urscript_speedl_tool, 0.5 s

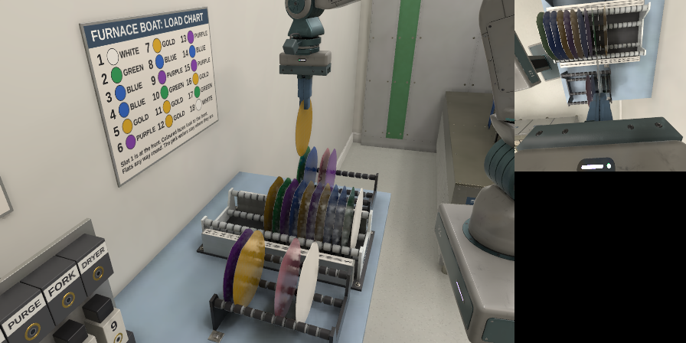R 102 261 888, 0 100 0, -93 0 38, 0. Base. Camera 572, -2 44 90, 100 5 0

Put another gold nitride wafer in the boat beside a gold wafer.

speedl(in_tool([0.179, 0.083, 0.048, 0.00, 0.00, 0.00]), a=5)
rq_move(255)
set_base([0.000, 0.000, 0.000])
